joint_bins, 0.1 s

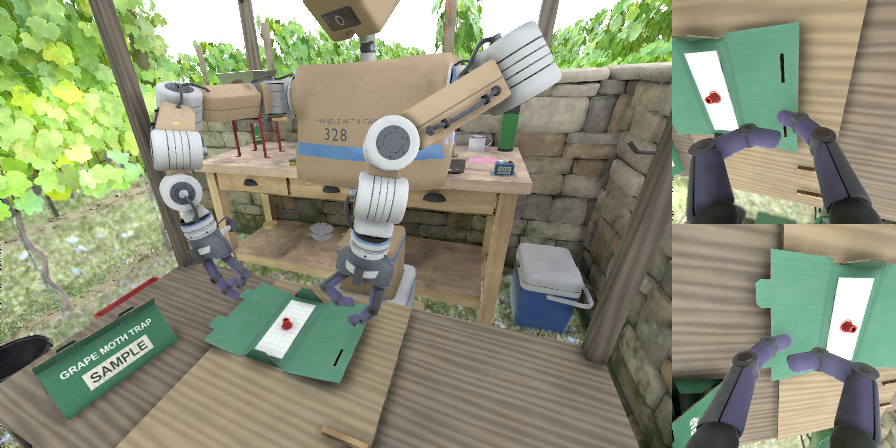R joints 95 17 -113 70 -63 21 56, 458 -166 70, -7 21 -98, 1 98 21, 0, tips 0 1 146, 0 11 108. L joints 102 8 -123 76 -50 22 72, 458 101 83, 0 -21 -98, 0 98 -21, 0, tips 0 0 146, 0 -11 108. Torso joints 546. Base. Camera 849 259 469, -82 -37 -43, -39 92 -6

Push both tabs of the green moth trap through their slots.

124 129 126 113 129 145 117 0 128 128 128 128 128 128 125 137 129 130 133 129 123 0 128 128 128 128 128 128 128 128 128 128
